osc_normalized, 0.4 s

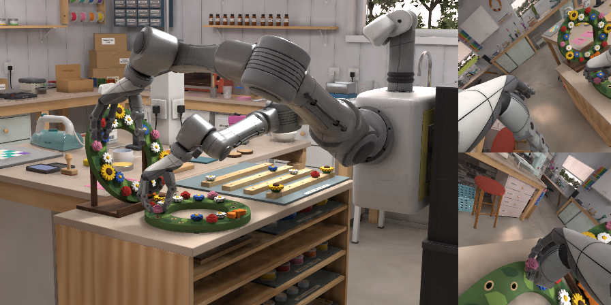R 631 241 914, 0 0 -100, 78 63 0, 20, tips 16 33 134, 26 70 135, 6 69 135, -11 47 60. L 523 498 1151, 0 0 -100, -100 0 0, 104, tips 9 10 133, 25 -112 135, 6 -113 135, -11 -113 131. Base. Camera -546 1704 1421, 53 -82 -19, -84 -54 1

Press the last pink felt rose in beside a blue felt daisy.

[-0.006, 0.002, -0.127, 0.000, 0.000, 0.000, 0.90, -0.006, 0.000, 0.000, 0.000, 0.000, 0.000, 0.000, 0.000, 0.000, 0.000, 0.000, 0.000, -0.004, -0.001, 0.002, 0.000, 0.000, 0.000, -1.00, 0.000, 0.000, 0.000, 0.000, 0.000, 0.000, 0.000, 0.000, 0.000, 0.000, 0.000, 0.000, 0.000, 0.000, 0.000]
